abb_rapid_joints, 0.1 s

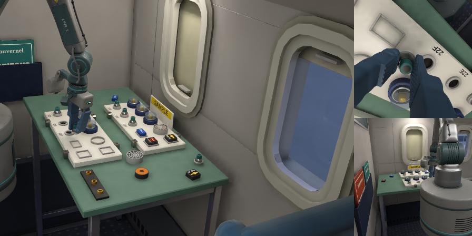R joints 12 25 137 14 23 -48, 372 -46 66, -6 11 -99, -39 91 12, 21. Torso joints 159. Base. Camera -18 -1403 755, 47 78 -41, 88 -47 9
MoveAbsJ [11.7,24.9,136.9,14.1,23.3,-48.2], vmax, fine, tool0;
g_MoveTo 21.2;
Set_torso [159.3];
Set_base [0.0,0.0,0.0];

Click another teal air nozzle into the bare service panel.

MoveAbsJ [1.3,23.9,139.2,19.6,21.4,-43.1], vmax, fine, tool0;
g_MoveTo 15.8;
